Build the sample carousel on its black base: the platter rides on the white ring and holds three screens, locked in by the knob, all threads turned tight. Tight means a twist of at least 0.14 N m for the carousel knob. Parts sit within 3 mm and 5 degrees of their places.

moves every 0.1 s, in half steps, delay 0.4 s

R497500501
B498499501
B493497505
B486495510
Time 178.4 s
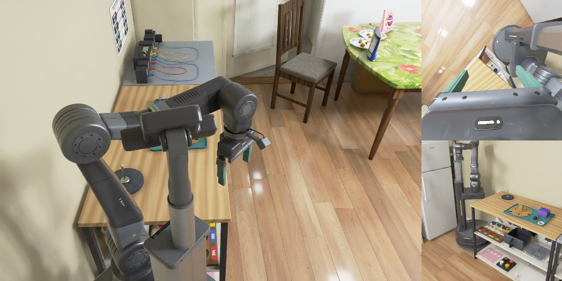C539 R516673431500600500437500422110e429612399

B479492515
B472489520
B466487525
B461484529
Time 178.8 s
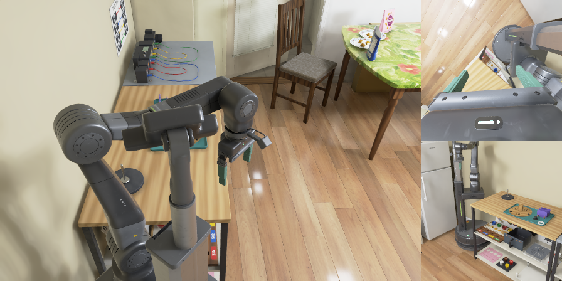C539 R518673432500600500438500421110e432612397

B456482532
B451480536
B446478539
B442476542
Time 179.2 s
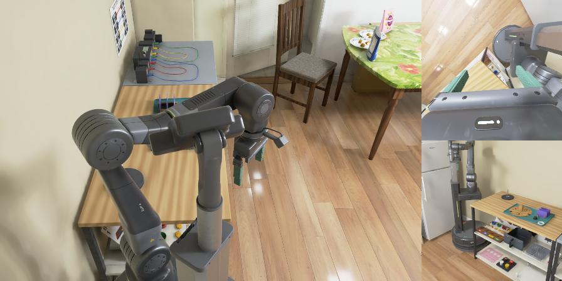C539 R532673432500600500445500416110e447612392

B439474544
B438473546
B436473547
B435473548
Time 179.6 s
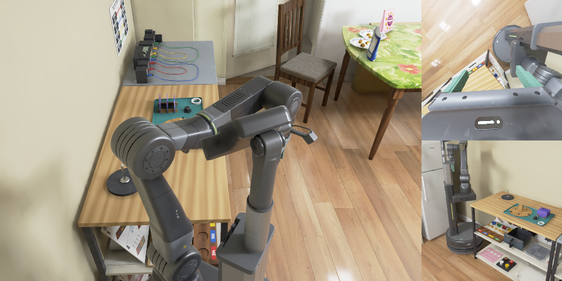C539 R549673434500600500454500411110e471612385

B434472548
B435472548
B436473547
B438474546
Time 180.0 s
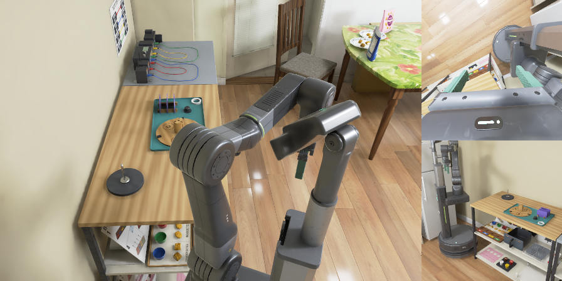C539 R572673441500600500468500405110e502612380

B441475543
B444476541
B448478538
B452481535
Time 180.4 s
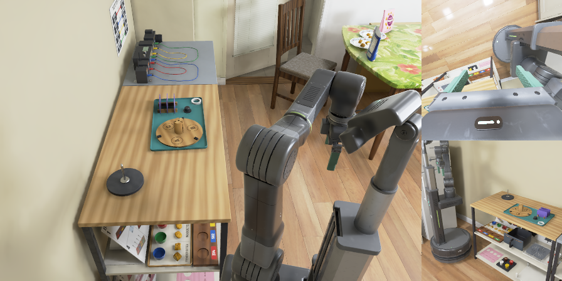C539 R594674450500600500482500402110e533612380

B457483531
B463485527
B469487523
R497498498 B475490519
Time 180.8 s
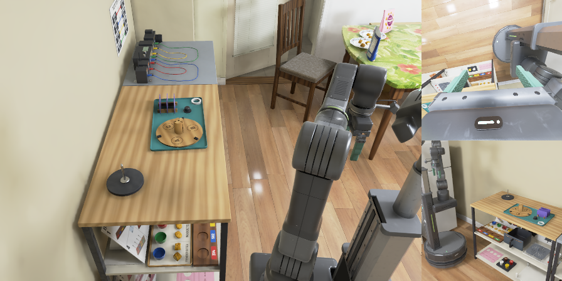C539 R611674461500600500493500400110e559612384

B481493514
B488496508
B495498504
B498497502
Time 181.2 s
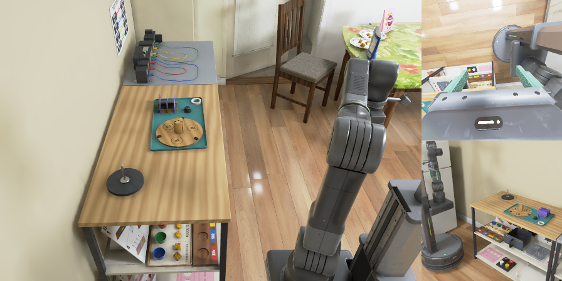C539 R620673468500600500501500400110e574612387

B497493504
B494487508
B492481512
B489475514
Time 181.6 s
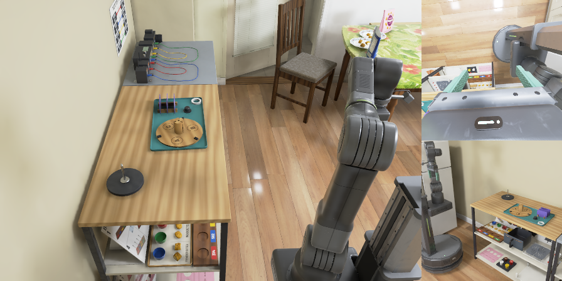C539 R622673469500600500502500400110e577612388

B487470517
B485465521
B483460524
B481456526
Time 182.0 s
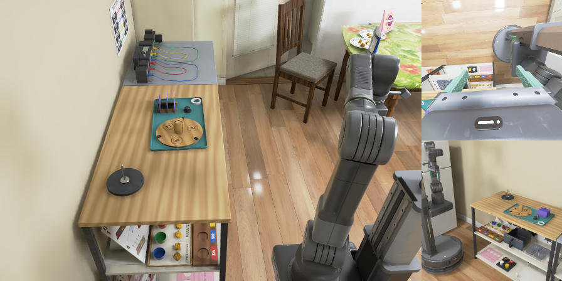C539 R623673478500600500506500400110e581612396

B479452529
B478448531
B477444533
B476441535
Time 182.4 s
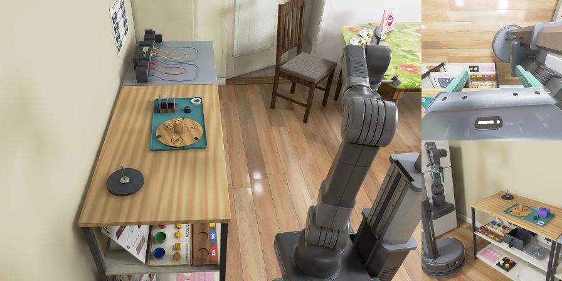C539 R624673500500600500514500401110e588612412

B475438537
B474436538
B473435539
B472434539
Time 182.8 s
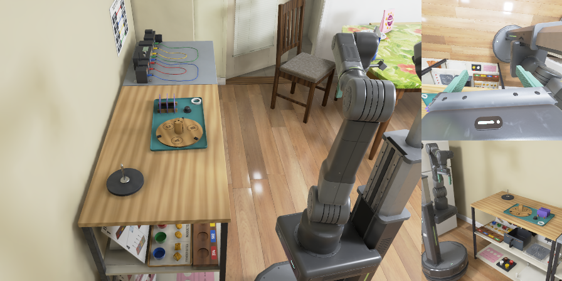C539 R623673528500600500524500403110e595612436

B472433540
B473433540
B473433540
B473434539
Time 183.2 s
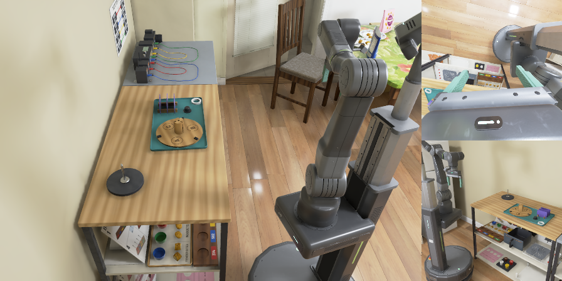C539 R619673556500600500534500406110e602612465

B473435538
B474437537
B475440536
B476443534
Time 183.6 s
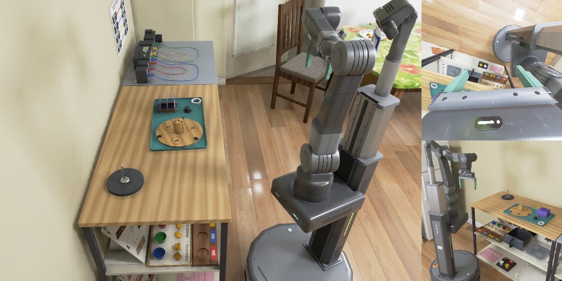C539 R610673587500600500545500411110e604612495

B477446532
B479449530
B481453528
B482457526
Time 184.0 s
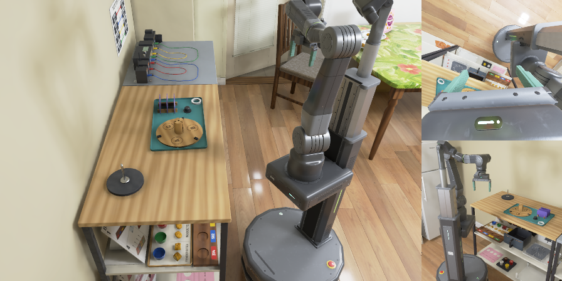C539 R599673615500600500555500416110e603612522

B484462523
B486468519
B488473516
B490478513
